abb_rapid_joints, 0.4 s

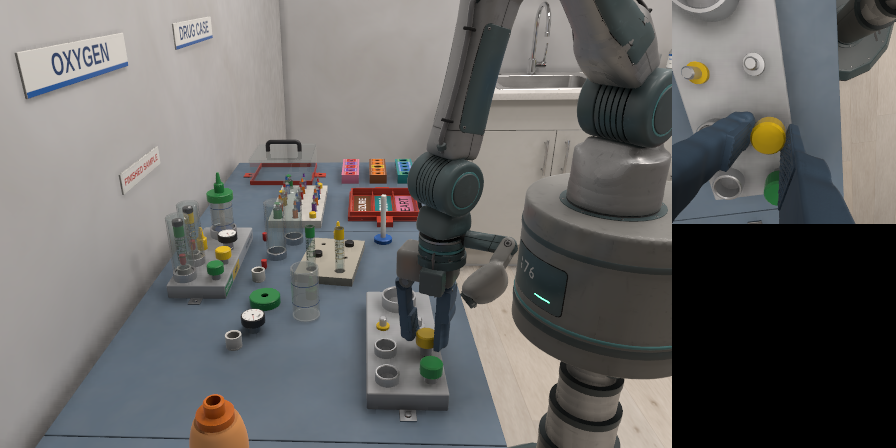R joints -19 37 129 0 15 -29, 416 129 61, -1 -1 -100, -75 66 0, 30. Torso joints 238. Base. Camera 722 763 549, -22 -89 -40, -97 24 -2
MoveAbsJ [-18.6,37.1,128.7,-0.4,14.7,-29.3], vmax, fine, tool0;
g_MoveTo 30.4;
Set_torso [238.5];
Set_base [0.0,0.0,0.0];

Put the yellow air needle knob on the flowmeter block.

MoveAbsJ [-18.5,37.9,126.5,0.3,16.0,23.5], vmax, fine, tool0;
g_MoveTo 26.7;
Set_base [0.1,-0.3,0.0];
